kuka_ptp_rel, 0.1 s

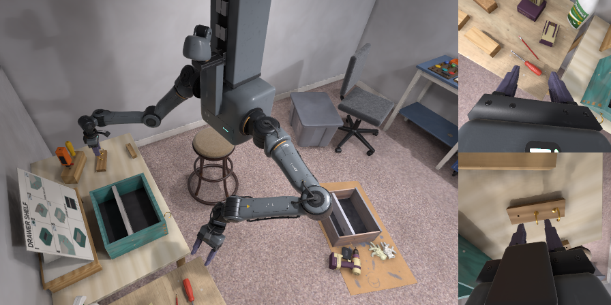R joints 30 22 35 55 -44 -92 28, 509 -572 984, 0 0 -100, -43 -90 0, 40. L joints 81 79 -109 130 -39 -50 -49, 451 362 1116, 63 13 -77, 21 -98 0, 60. Torso joints 785. Base. Camera 720 761 2222, -47 -50 -72, -76 65 5

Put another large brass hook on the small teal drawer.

R: PTP_REL {A1 -0.32, A2 0.26, A3 -0.49, A4 -0.60, A5 0.57, A6 0.95, A7 0.21}
